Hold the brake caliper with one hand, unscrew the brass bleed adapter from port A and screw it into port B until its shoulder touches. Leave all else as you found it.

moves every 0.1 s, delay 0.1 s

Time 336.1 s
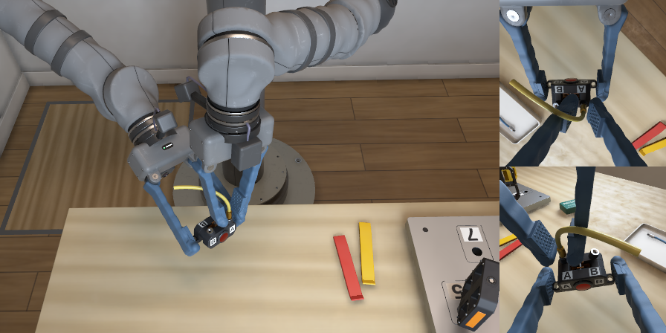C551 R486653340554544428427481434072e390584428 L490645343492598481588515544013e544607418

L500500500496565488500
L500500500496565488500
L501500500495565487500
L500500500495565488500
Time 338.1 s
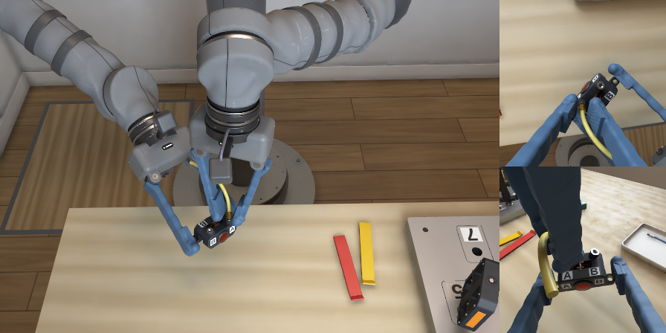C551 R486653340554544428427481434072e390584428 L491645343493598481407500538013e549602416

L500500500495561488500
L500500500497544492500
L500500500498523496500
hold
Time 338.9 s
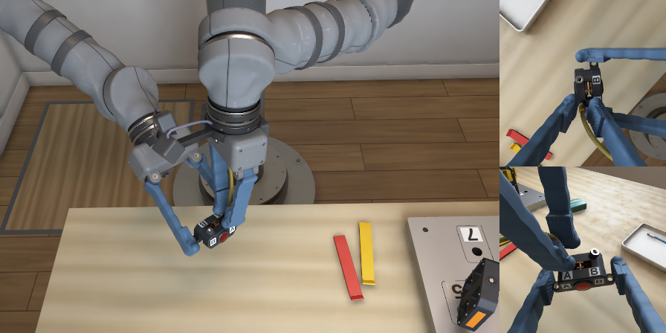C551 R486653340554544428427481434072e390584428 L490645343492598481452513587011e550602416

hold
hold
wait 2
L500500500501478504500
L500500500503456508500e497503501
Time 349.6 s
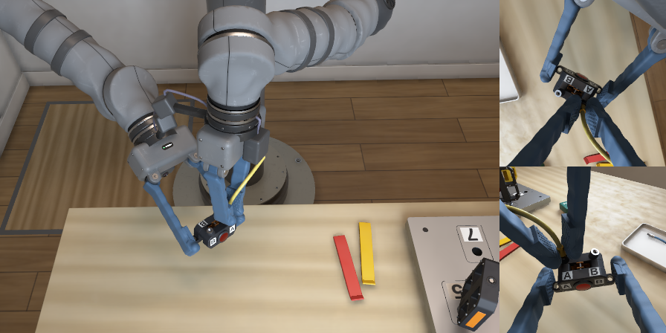C551 R486653340554544428427481434072e390584428 L490645343492598481538521590006e544608418

hold
L500500500499502500500
L500500500498522496500
L500500500497543492500
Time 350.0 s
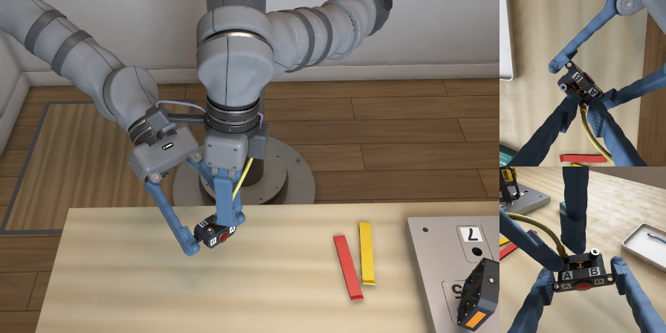C551 R486653340554544428427481434072e390584428 L490644343492598481519520596013e543608419

L500500500496559489500
L500500500495564487500
L500500500495565487500
L500500500495565487500
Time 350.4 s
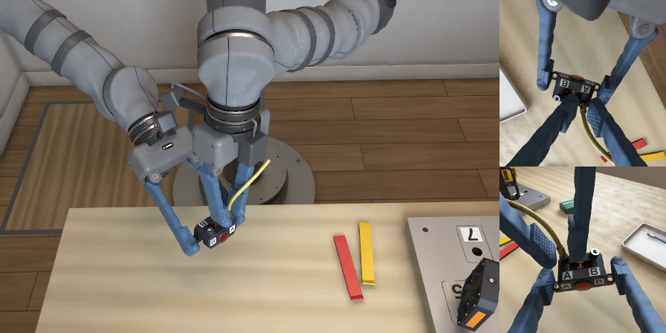C551 R486653340554544428427481434072e390584428 L490645343492598481571519567013e544607418

L500500500495565488500
L500500500495565488500
L500500500495565488500
L500500500495565487500
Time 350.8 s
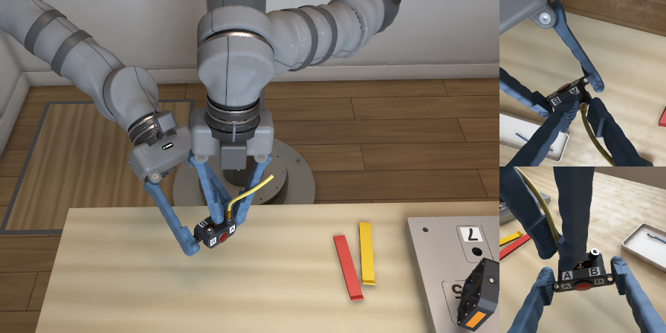C551 R486653340554544428427481434072e390584428 L490645343492598481600507496013e546606417

L500500500495565487500
L500500500495565487500
L500500500495565487500
L500499500495565487500
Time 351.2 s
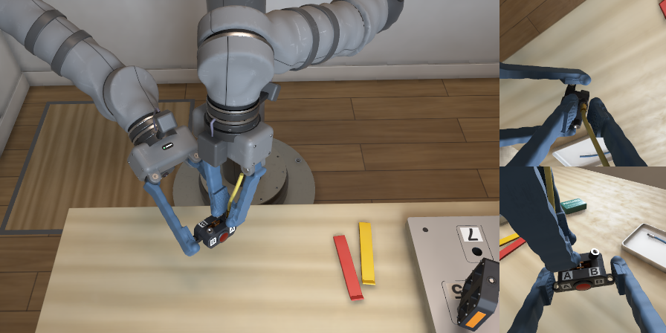C551 R486653340554544428427481434072e390584428 L490645343492598481568491427013e547605417

L500499500495565487500
L500500500495565487500
L500500500495565487500
L500500500495566487500
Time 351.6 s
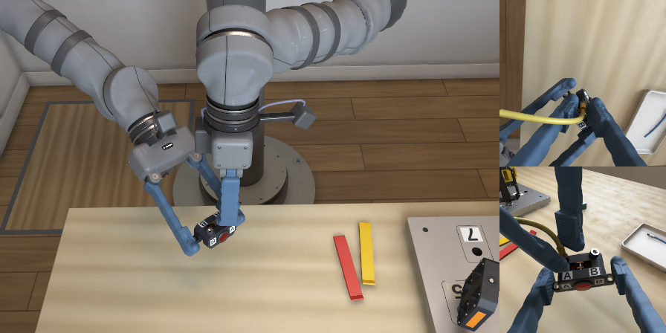C551 R486653340554544428427481434072e390584428 L490644343493598481495480402013e548604416

L500500500495566488500
L500500500496565488500
L501500500495565487500
L500500500495565487500
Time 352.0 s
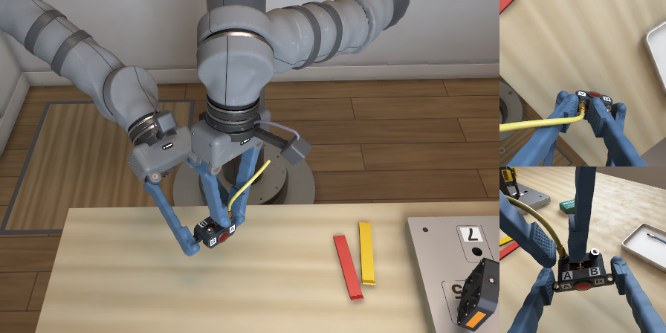C551 R486653340554544428427481434072e390584428 L490644343492598481425482437013e549603416

L500500500495565487500
L500500500495565488500e500502501
L500500500495565488500
L500500500495565488500
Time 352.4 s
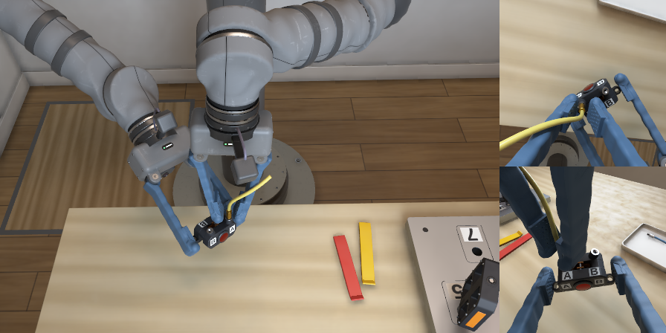C551 R486653340554544428427481434072e390584428 L490644343493598481401494510013e549602416

L500500500495565487500
L500500500495562488500
L500500500497544492500
hold
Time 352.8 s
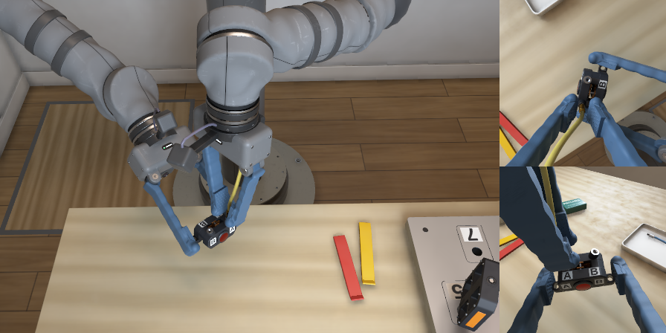C551 R486653340554544428427481434072e390584428 L490644343493598481436510576013e549602416

hold
L500500500500501500487
hold
hold
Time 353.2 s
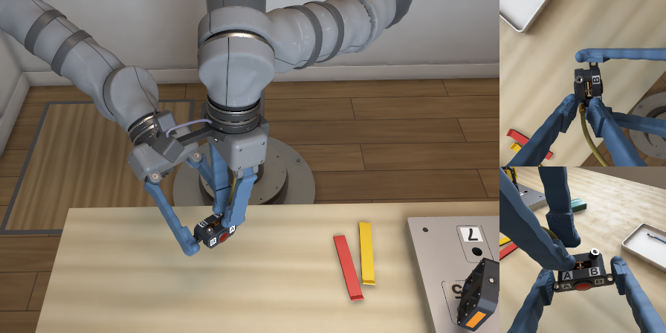C551 R486653340554544428427481434072e390584428 L490644343492598481453513587013e549602416

hold
hold
hold
hold
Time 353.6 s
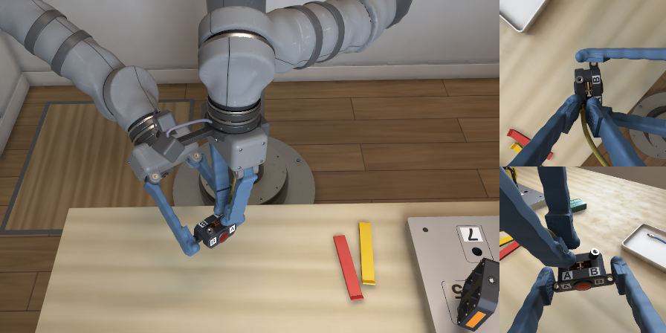C551 R486653340554544428427481434072e390584428 L490644343492598481453513587006e549602416

hold
L500500500501478504500
L500500500503456508500
L500500500505440511500
L500500500505436512500
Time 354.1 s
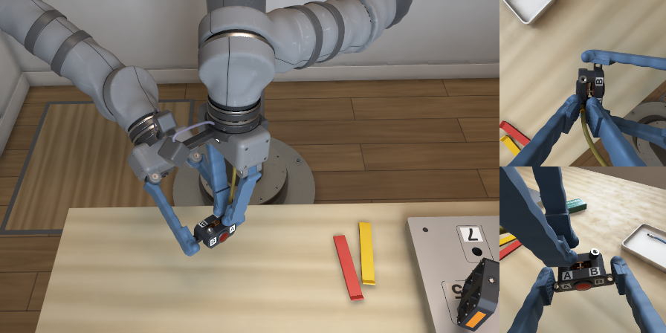C551 R486653340554544428427481434072e390584428 L490644343492598481435509575006e549602416

L500500501505435512500
L500500501505435512500
L499500501506435512500
L499500500506435512500
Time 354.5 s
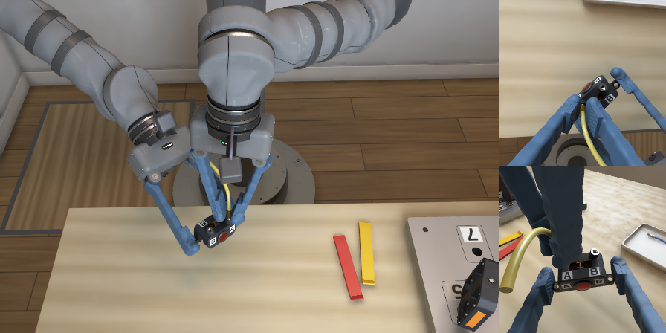C551 R486653340554544428427481434072e390584428 L491644343492598481401494508006e549603416

L499500500506435513500
L500500500505435513500e497503501
L500500501505435513500e497504502
L500500501506435512500
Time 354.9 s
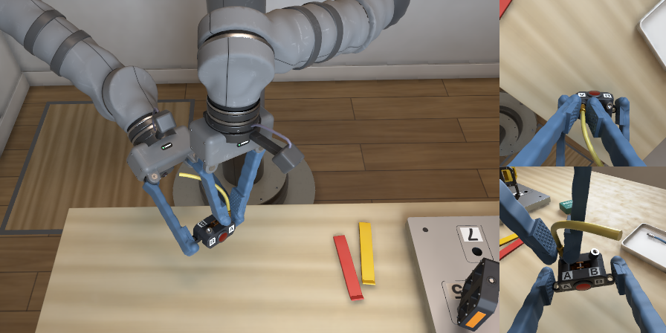C551 R486653340554544428427481434072e390584428 L490644343492598482426482436006e549603416

L499500501506435512500
L499500500506435513500
L499500500505434513500
L499500500506434513500
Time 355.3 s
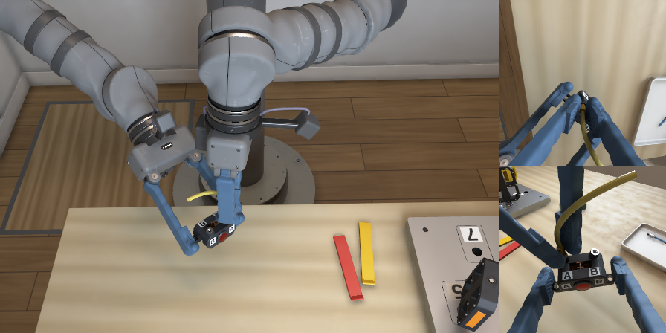C551 R486653340554544428427482434072e390584428 L491644343492598482495481402006e548604416

L499500500506435512500
L499500500506435512500
L500499500505435512500
L500500500505435513500
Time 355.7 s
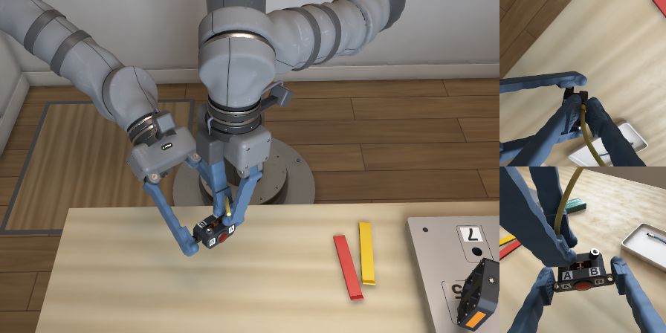C551 R486653340554544428427481434072e390584428 L490644343492598482568492428006e547604417

L500500500505435513500
L499500500505435513500
L499500500505435513500e494505502
L499500500505435513500
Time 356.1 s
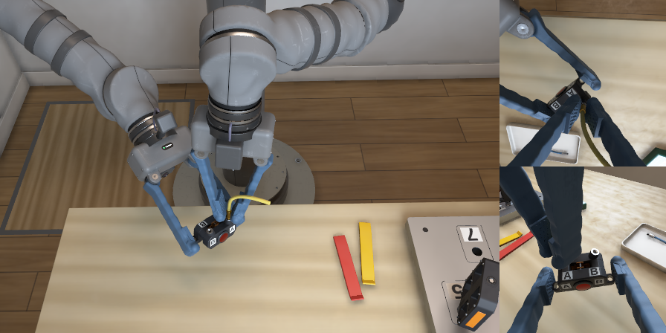C551 R486653340554544428427481434072e390584428 L491644343492598481600508497006e547605417

L500500500506435513500
L500500500506435513500
L500500500506435512500
L500500500505438511510
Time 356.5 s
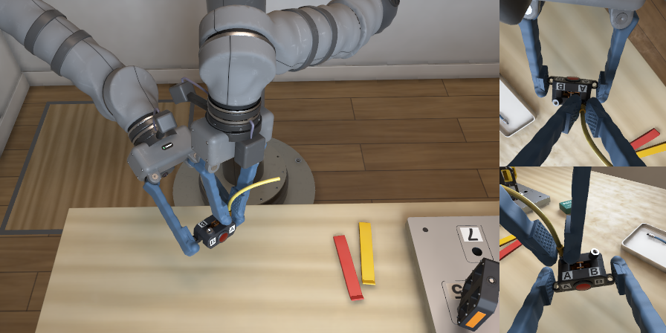C551 R486653340554544428427481434072e390584428 L490644343492598481570519568006e545607418

L500500500503456508507
hold
hold
L500500500500502499500
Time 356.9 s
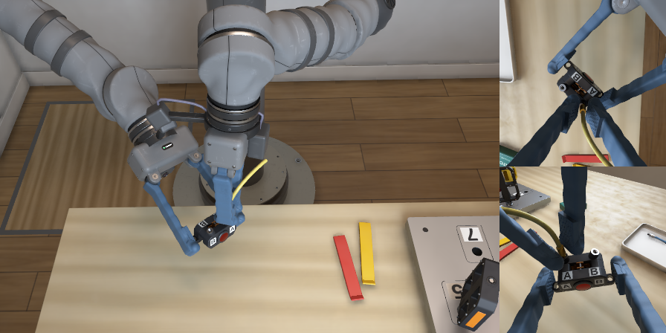C551 R486653340554544428427481434072e390584428 L490644343492598481520520596013e544608418

L500500500499522496500
L500500500497543492500
L500500500495558489500
L500500500495564488500
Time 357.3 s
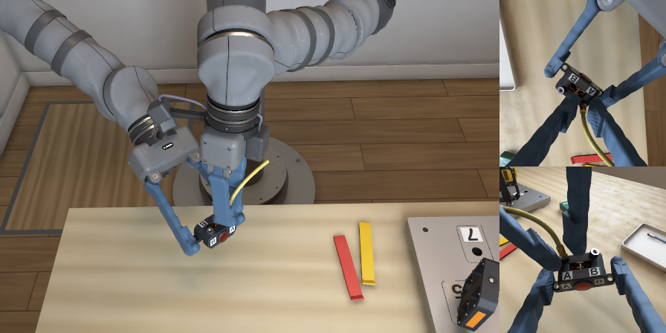C551 R486653340554544428427481434072e390584428 L490644343492598481540520590013e544607418

L500499500495565488500
L500499500495565488500
L500500500495565488500
L500500500495565488500
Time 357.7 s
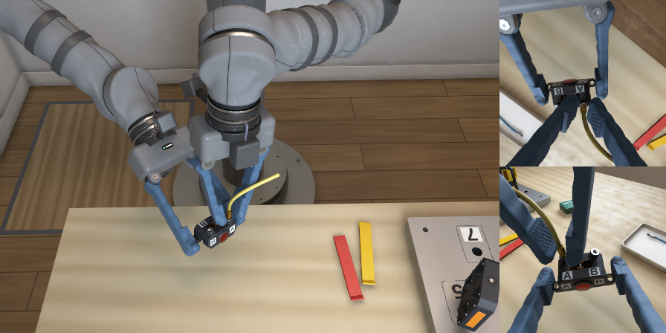C551 R486653340554544428427481434072e390584428 L490644343492598481593515535013e546606417

L501500500495565487500
L501500500495565488500
L500500500495565488500
L499500500495565488500
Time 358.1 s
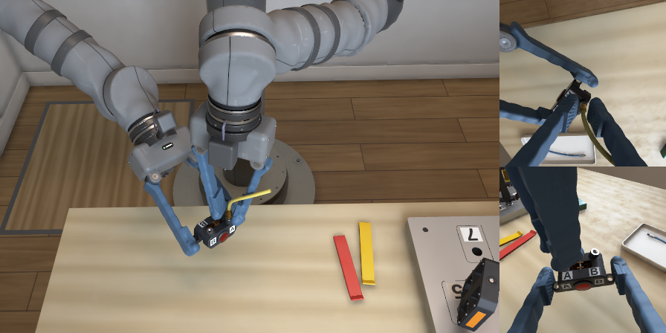C551 R486653340554544428427481434072e390584428 L491644343492598482591500458013e547605417

L500500500494565488500
L500500500494565488500
L500500500495565487500
L500500500495566487500
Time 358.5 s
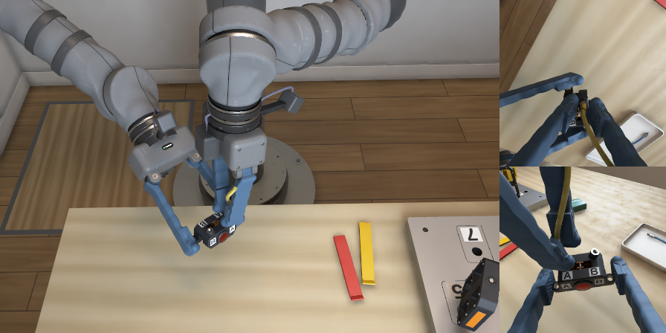C551 R486653340554544428427481434072e390584428 L490644343491598482534486407013e548604417

L500500500495566487500
L501500500495565488500
L500500500495565488500
L500500500495565488500
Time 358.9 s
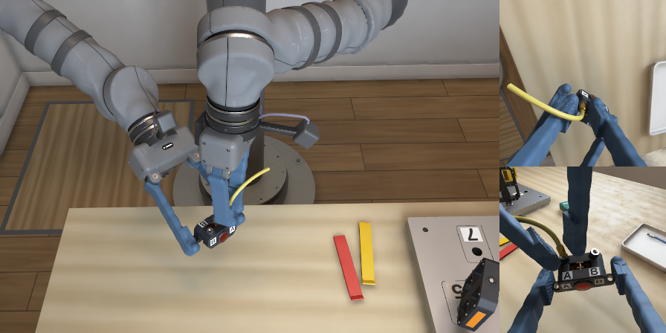C551 R486653340554544428427481434072e390584428 L490644343492598482456481412013e548603416

L500500500495565488500
L500500500494565488500
L500500500494565488500
L500500500495565488500
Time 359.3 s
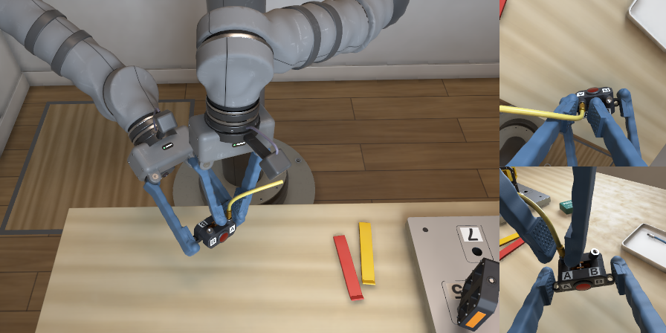C551 R486653340554544428427481434072e390584428 L490644343493598482405487470013e548602416

L500500500495565488500
L500500500495565488500
L500500500494566488500
L500500500495562488500
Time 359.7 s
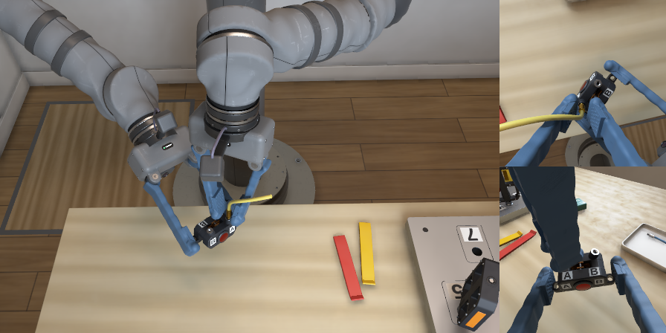C551 R486653340554544428427481434072e390584428 L490644343493598481411502546013e549602416

L500500500496544492500
hold
hold
L500500500500501500487
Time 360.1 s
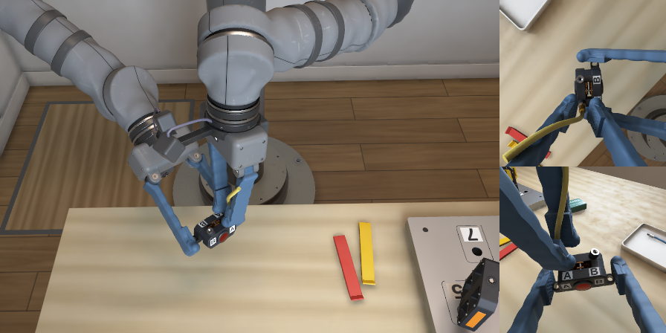C551 R486653340554544428427481434072e390584428 L490644343492598481452513587013e550602416

hold
hold
hold
hold
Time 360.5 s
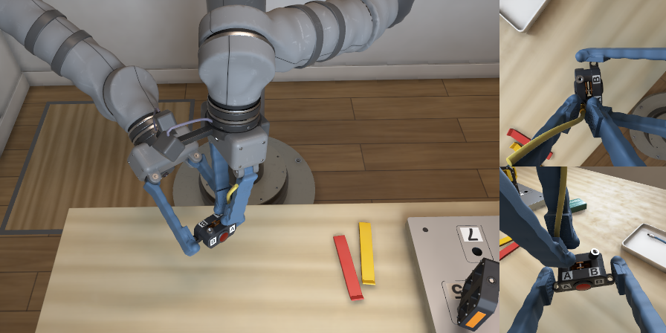C551 R486653340554544428427481434072e390584428 L491644343492598481452513587006e550602416

hold
L500499500502478504500
L500499500504455509500e496502501
L500499500505438512500
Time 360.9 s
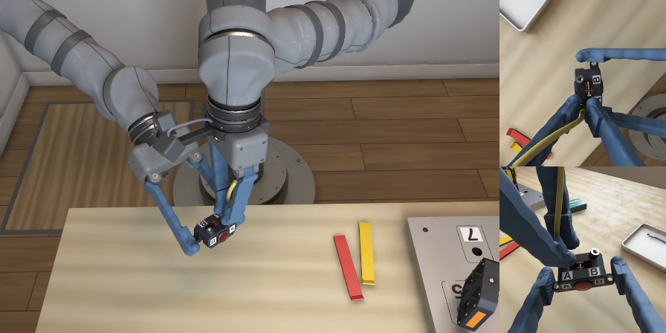C551 R486653340554544428427481434072e390584428 L491644343492598481448512584006e550602416

L500500500506434513500
L500500500506433513500
L499500500506433513500
L500500500505433513500
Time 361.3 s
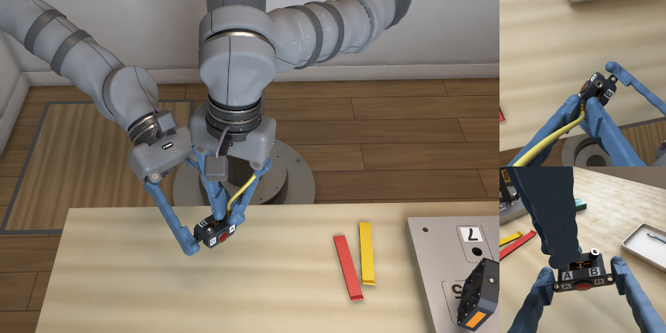C551 R486653340554544428427481434072e390584428 L491644343492598481403497525006e549603416

L500500501505433513500
L500500501505433513500
L500500500506433513500
L499500500506433513500
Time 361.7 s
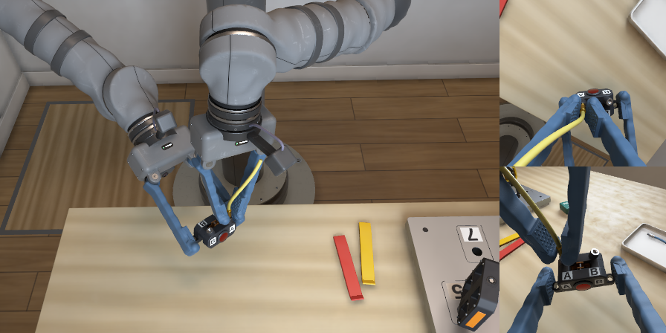C551 R486653340554544428427481434072e390584428 L491644343492598480417482447006e549604416

L499499500506433513500
L500499500505433513500
L500499500505433514500
L500500500506433514500e496505502
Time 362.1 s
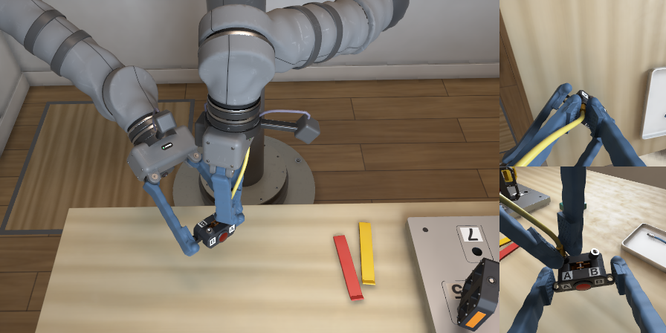C551 R486653340554544428427482434072e390584428 L490644343492598480483479404006e549604416

L500500500506433514500
L500500500506433513500
L500500500506434513500
L500499500506433513500
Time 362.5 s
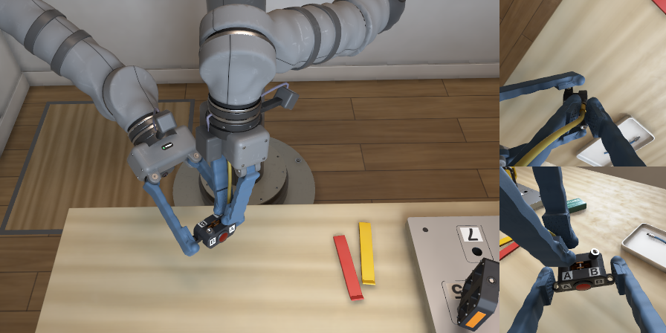C551 R486653340554544428427481434072e390584428 L491644343492598480561489421006e547605417

L499499500505433513500
L499499500505433513500
L500499500505433513500
L500499500505433514500
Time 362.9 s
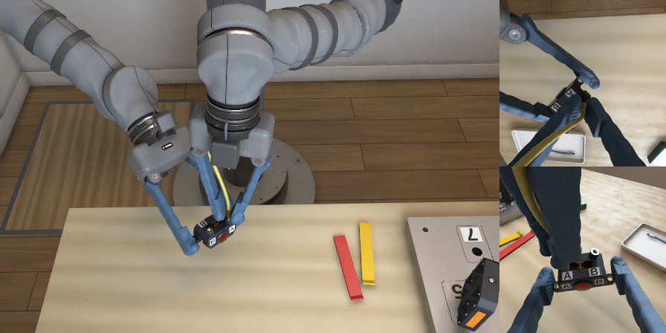C551 R486653340554544428427482434072e390584428 L490644343493598480599505489006e546606417

L500499500505433514500
L500499500505433514500
L500499500505435513500
L500499500505442511500
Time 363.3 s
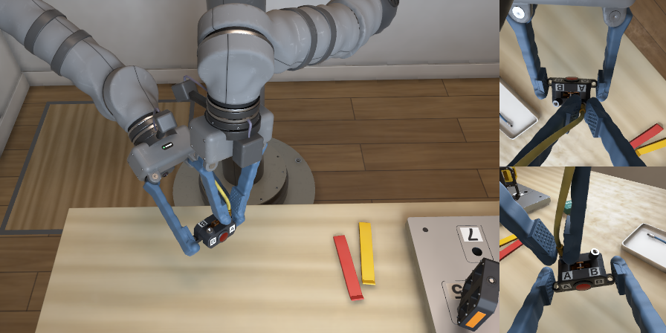C551 R486653340554544428427481434072e390584428 L490644343492598480574519564006e545607418

L500500500504453509500
L500500500502471506500
L500500501501486503500
hold
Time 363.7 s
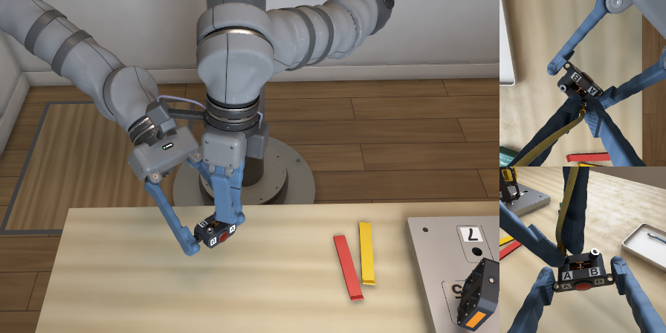C551 R486653340554544428427481434072e390584428 L490644343492598481523520595006e543608418

hold
L500500500
hold
L501499500
L501498500
R501499501498500502500 L501497500
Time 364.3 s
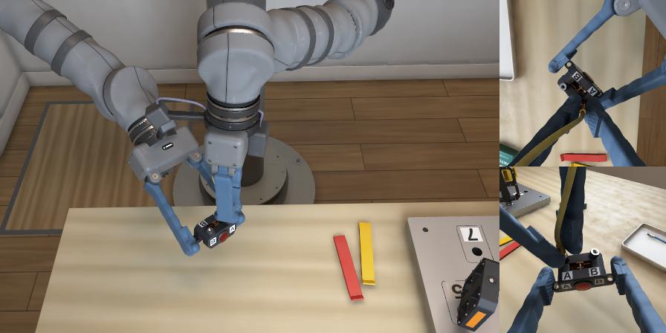C551 R486653340554544428427481434072e390584428 L490644344492598481519520596006e543608418

R502499502496500504500
R505500504493501507500e507496496
R506501506491501509500
R508502507490502511500
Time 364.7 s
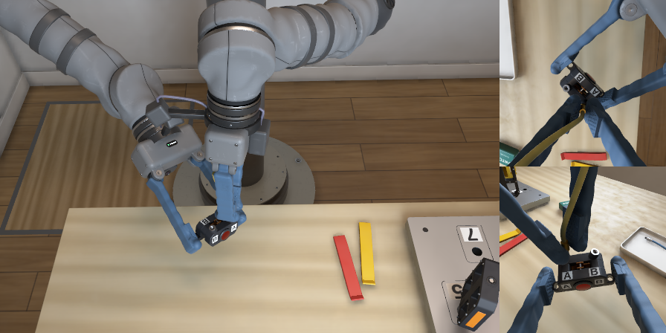C551 R487653341551543426428474435072e391584427 L491643344492598481519520596006e544608418

R507503507489502512500
R507504506489502511500
R505504505490501510500
R504503503493501507500 L499501500
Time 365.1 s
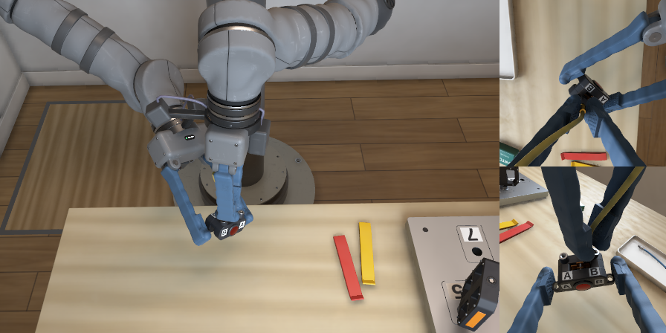C551 R489654343544539419432456441072e395584426 L491643344492598481519520596006e544608418

R503502502495500505500 L499502500
hold
hold
hold
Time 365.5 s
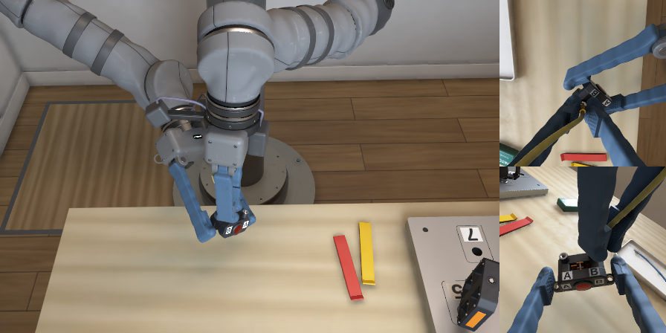C551 R490655344542537417434449444072e398586425 L490643344492598481519520596006e543608418

L501501500
hold
L501502500
L500502500
L500503500
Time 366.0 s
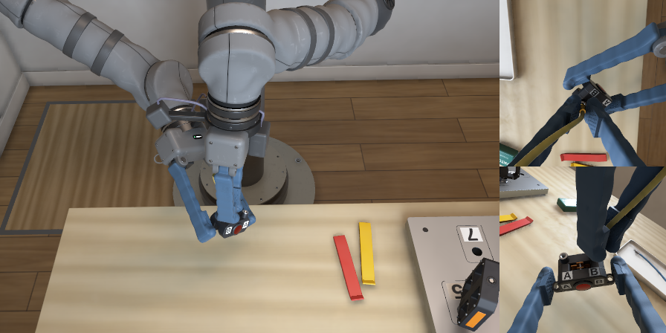C551 R490655344542537417434449444072e398586425 L491644344492598481519520596006e544608418

L500502499500501500500
L500502500499509498500
L500501500499520496500
L500501500498531494500
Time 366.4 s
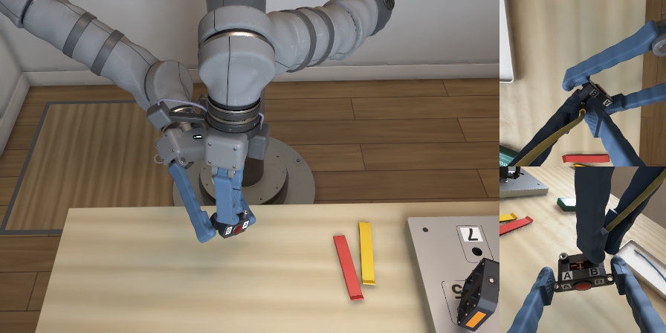C551 R490655344542537417434449444072e398586425 L491644343492598481525521595006e544608419

L500500500497540492500
L501500500496550490500
L501500500495559489500
L500501500495564488500
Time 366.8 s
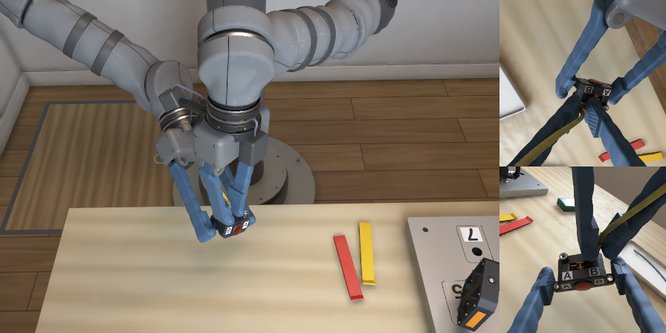C551 R490655344542537417435449444072e398587425 L491644344492598481569519570006e544607418

L500501499495566487500
L500500500495566487500
L500500500494566487500
L500501500494566487500
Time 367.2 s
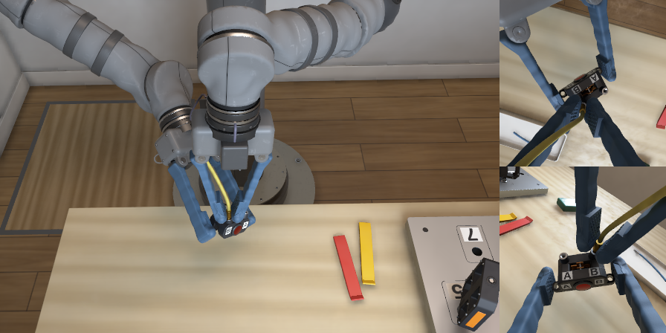C551 R490655343542537417434449444072e398586425 L491644343493598481600507499006e546606417

L500501500495567487500
L500501500495567487500
L500501500495567487500
L500500500495566487500
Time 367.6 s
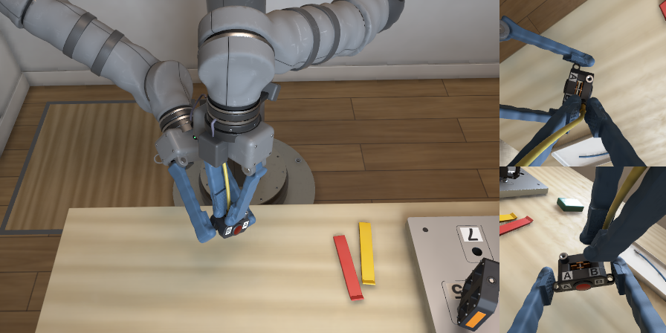C551 R490655344542537417435449444072e398586425 L491645343492598481568491427006e547605417

L500500500494566487500
L500500500494566487500
L500501500495567487500
L500501500495566487500
